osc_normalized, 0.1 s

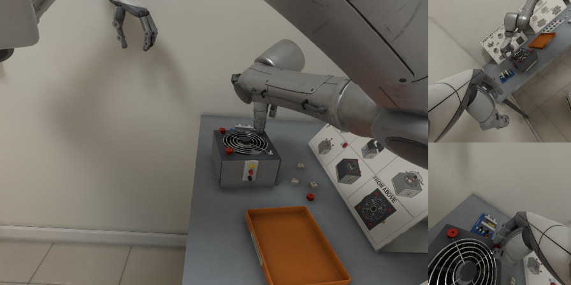R 605 -139 109, 4 0 -100, 86 51 3, 9, tips 17 38 133, 25 62 134, 7 64 135, -11 44 66. L 501 256 271, 0 0 -100, -56 83 0, 49, tips 13 -18 134, 25 -84 135, 6 -84 135, -11 -84 131. Base. Camera -1 -447 438, 69 52 -50, 63 -77 7

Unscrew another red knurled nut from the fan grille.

[0.004, 0.004, 0.001, 0.006, -0.003, 0.198, 1.00, 0.001, -0.007, 0.004, 0.000, 0.000, 0.000, 0.000, 0.000, 0.000, 0.000, 0.006, -0.007, 0.002, 0.000, -0.001, 0.000, 0.000, 0.000, 0.05, 0.000, 0.000, 0.000, 0.000, 0.000, 0.000, 0.000, 0.000, 0.000, 0.000, 0.000, 0.000, 0.000, 0.000, 0.000]
